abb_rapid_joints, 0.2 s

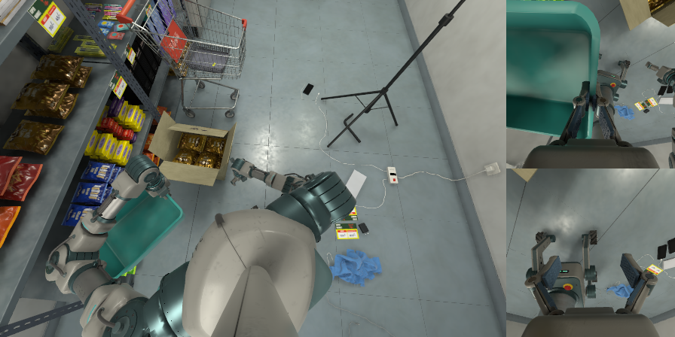R joints 12 13 -34 67 18 -70 26, 382 -174 559, -1 -1 -100, 0 -100 1, 96. L joints 59 36 -65 121 69 -114 89, 378 157 952, -3 13 -99, 22 -97 -13, 2. Torso joints 411. Base. Head -34 69. Camera 45 -16 1688, 29 -21 -93, -56 -83 1
T_ROB_R: MoveAbsJ [12.4,13.4,-33.9,67.0,18.4,-70.4,25.8], vmax, fine, tool0;
T_ROB_R: g_MoveTo 96.0;
T_ROB_L: MoveAbsJ [58.8,35.8,-65.1,120.9,69.4,-114.4,89.0], vmax, fine, tool0;
T_ROB_L: g_MoveTo 2.4;
Set_torso [410.7];
Set_base [0.0,0.0,0.0];
Set_head [-34.3,68.8];

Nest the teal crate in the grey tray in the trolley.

T_ROB_R: MoveAbsJ [12.2,13.1,-34.2,67.7,17.6,-70.9,26.6], vmax, fine, tool0;
T_ROB_L: MoveAbsJ [58.5,37.2,-64.9,121.8,69.5,-114.3,88.5], vmax, fine, tool0;
T_ROB_L: g_MoveTo 0.0;
Set_base [9.6,-43.9,-5.1];
